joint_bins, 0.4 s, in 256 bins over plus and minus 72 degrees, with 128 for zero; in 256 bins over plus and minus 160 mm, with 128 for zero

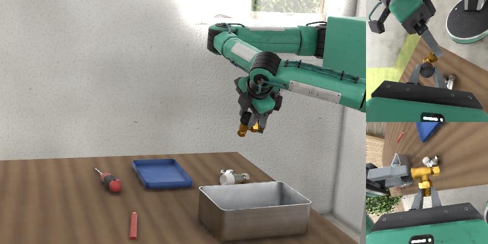R joints 90 15 -98 106 -131 49 -49, 573 153 144, 45 58 -68, -19 -68 -71, 20. L joints 77 44 -70 86 116 -82 -129, 629 166 176, -18 -63 -76, -24 78 -58, 34. Torso joints 634. Camera 1487 1618 558, -40 -88 -24, -91 40 6

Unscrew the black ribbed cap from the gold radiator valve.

128 128 128 128 127 128 128 0 130 129 123 128 129 131 160 56 130
